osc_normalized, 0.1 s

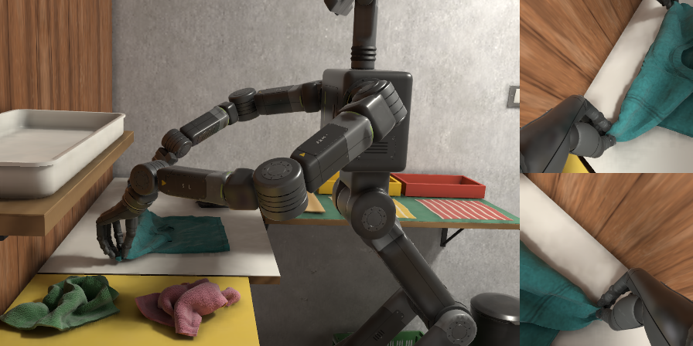R 594 -211 827, 0 -1 -100, 100 9 0, 0, tips 17 37 125, 22 51 126, 8 50 126, -13 47 122, -27 49 109. L 591 177 828, 0 0 -100, -82 57 0, 0, tips 15 -37 125, 22 -51 126, 3 -48 125, -13 -47 122, -28 -49 110. Base. Camera 391 1409 1283, -9 -97 -20, -100 8 5

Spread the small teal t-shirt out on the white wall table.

[0.000, 0.000, 0.000, 0.000, 0.000, 0.000, 1.00, 0.000, 0.000, 0.000, 0.000, 0.000, 0.000, 0.000, 0.000, 0.000, 0.000, 0.000, 0.000, 0.000, 0.000, 0.000, -0.004, 0.002, 0.003, 0.000, 0.000, 0.000, 0.99, 0.000, 0.000, 0.000, 0.000, 0.000, 0.000, 0.000, 0.000, 0.000, 0.000, 0.000, 0.000, 0.000, 0.000, 0.000, 0.000, 0.000, 0.000]
